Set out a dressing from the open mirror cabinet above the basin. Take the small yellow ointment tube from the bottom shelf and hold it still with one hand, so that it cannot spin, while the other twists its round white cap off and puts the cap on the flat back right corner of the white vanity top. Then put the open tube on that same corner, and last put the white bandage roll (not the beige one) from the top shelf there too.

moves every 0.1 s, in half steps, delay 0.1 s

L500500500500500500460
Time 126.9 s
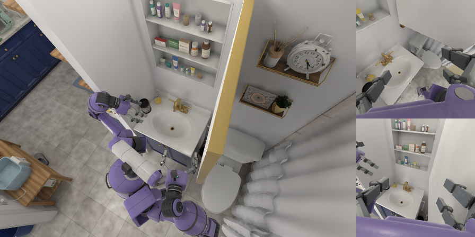C564 R489711304512528595598512484128e523762219 L429742381572570505532474409128e340768397

L483494504502482506460e510484510
L456486512507454518460e524452517
L447476514509436521500e516422497
L454470509514432520460e503404472
L470468504521436516460e495400453
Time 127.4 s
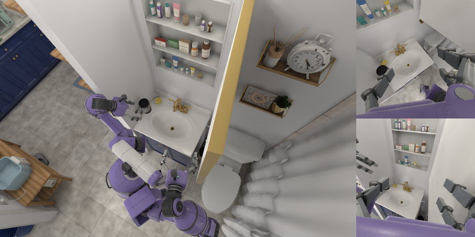C564 R490711305512528595598512484128e524763219 L420738383557576531564483425107e343759398

L491468505526444513460e491402435
L514474511529454507472e500410436
L534480519531462506500e520420458
L545492533530472509500e535432480
L553502547532480510500e541444490
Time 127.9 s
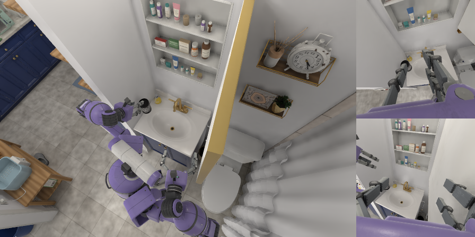C564 R489711304512528595598512484128e523762219 L422731386525567570592506461048e343733383

L554508554530484512500e550454511
L549514558527486514500e561460525
L551516559525484515500e559458509
L552518555524482514500e562450494
L555518548524482511500e578450501
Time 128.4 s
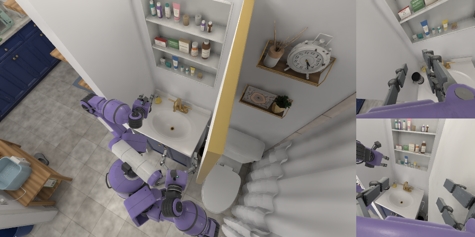C564 R489712305512528595598512484128e523762219 L437734402503547588595527482048e358718384

L556518544525482508500e586448498
L559524545523484507500e589456495
L558524543521488506500e591470504
L555524543517494502500e580486513
L550524542514498499500e563494514
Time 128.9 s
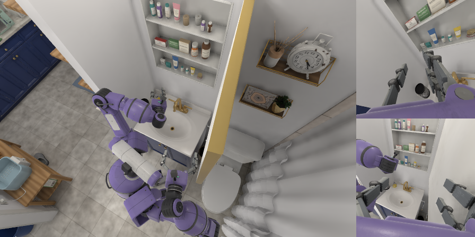C564 R490711304512528595598512484128e523762219 L453740414486527595593535504048e382706383

L540526543510502500500e547502516
L530522540507504499500e527506517
L521518539
L516516536500506500500
L509512524
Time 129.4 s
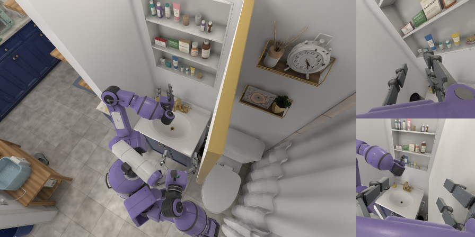C564 R490711304512528595598512484128e523762219 L462746425487520597594534506048e394706387

L502504509
hold
hold
L500500500
R507510502e497504477 L504512505e502514509
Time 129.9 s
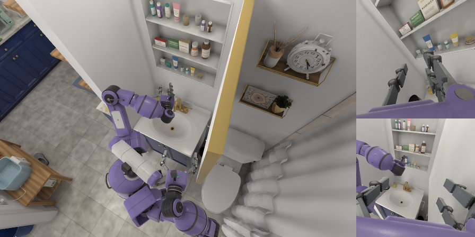C564 R489711304512528595598512484128e523762219 L463747427488520597594534504048e393707389

R512528506500500503500e490512444 L508530504498502501500e510536522
R511544504498500504500e487520430 L507546502498500504500e512560534
R502540499e485514437 L502540499e505570535
R491530495502500499500e481510448 L496530498502500499500e495572529
R482510494502500496500e475496453 L489510496502500496500e487546516
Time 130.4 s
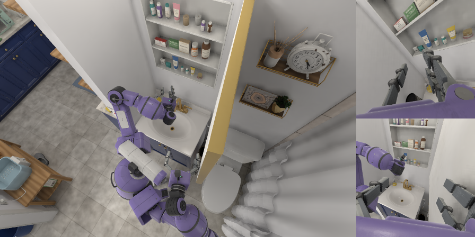C564 R492721305512529595598514483128e521766206 L464757428489521597593536503048e395718396

R483498495502498496500e475488466 L487496497e490514503
R492494496
R503502500500500500500
R507504502 L506504501500500500500
hold
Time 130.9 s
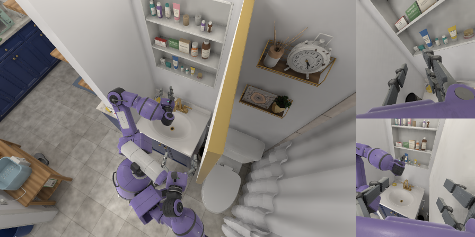C564 R489721304512528595598512484128e516765199 L463757427489521597594535503048e393724398

L501502502
L513506507499504498500
L539512517496512495500e512518524
L569522529492520493500e518536542
L591530542490526490500e524552555
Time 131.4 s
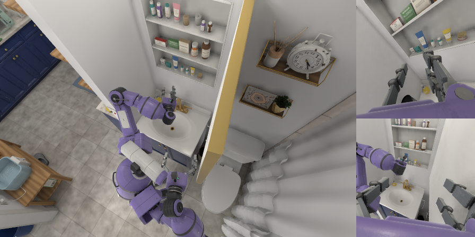C564 R489721304512528595598512484128e517765199 L471759431498524597595531494048e396728402

L601534552488532489500e522566565
L603532558490532485500e517578569
L595534567491530482500e513592567
L580534574493526482500e505600563
L563530578499522483500e497600554
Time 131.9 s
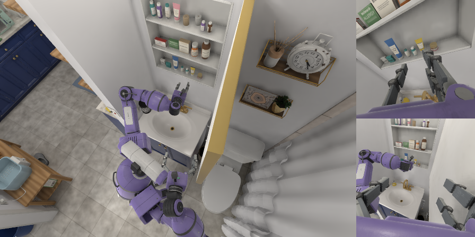C564 R490721304512528595598512484128e517765199 L495767445524531592594518470048e401743416

L542528577501516486500e491594543
L523524566501510489500e490582532
L512516550502506493500e489560522
L504512530502504496500e493536511
Le497518505
